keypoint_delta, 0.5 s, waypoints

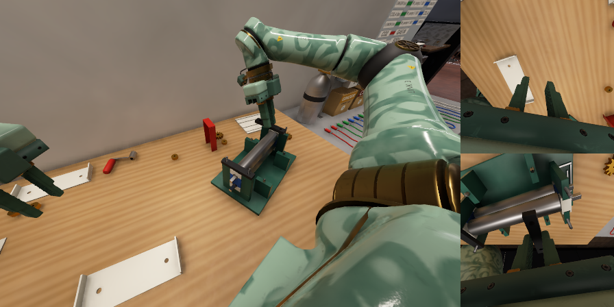R 119 253 403, 30 91 -28, 67 1 74, 17. L -323 240 134, 0 100 0, 14 0 99, 28. Base. Head -44 44. Camera 445, 0 69 72, 100 0 0

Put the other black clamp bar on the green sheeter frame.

R534508552513499508503498504 L500500500 B500500500 E500500
